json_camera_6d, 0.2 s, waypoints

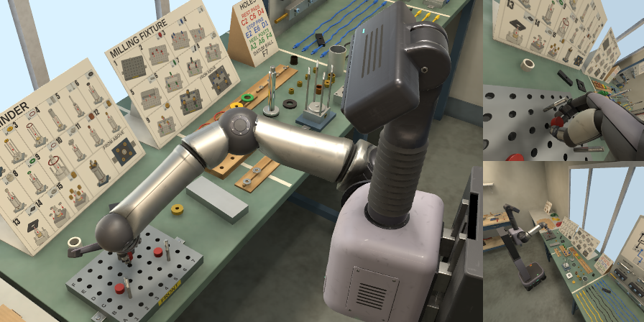R -244 200 1182, 0 76 65, -5 -65 76, 12, tips 12 27 104, 19 51 105, 4 52 104, -8 36 47. Base. Camera 1819, -1 -76 -65
{"arm": {"position": [-0.244, 0.200, 1.182], "rotation": [-0.999, 0.031, -0.034, -0.046, -0.647, 0.761], "gripper": 0.012, "thumb": [0.012, 0.027, 0.104], "index": [0.019, 0.051, 0.105], "middle": [0.004, 0.052, 0.104], "ring": [-0.008, 0.036, 0.047]}, "base": [0.000, 0.000, 0.000]}

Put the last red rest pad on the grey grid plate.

{"arm": {"position": [-0.245, 0.203, 1.184], "rotation": [-0.999, 0.030, -0.037, -0.047, -0.647, 0.761], "gripper": 0.000, "thumb": [0.013, 0.039, 0.100], "index": [0.018, 0.043, 0.102], "middle": [0.005, 0.048, 0.102], "ring": [-0.008, 0.036, 0.047]}, "base": [0.000, 0.000, 0.000]}
